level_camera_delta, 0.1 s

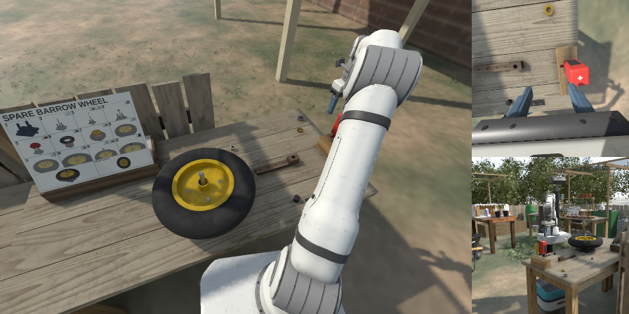R 403 484 673, 0 100 0, 95 0 32, 62. Base. Head -7 49. Camera 757, 0 75 66, 100 0 0

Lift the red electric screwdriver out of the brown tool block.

R543503517500493500500 B500500500
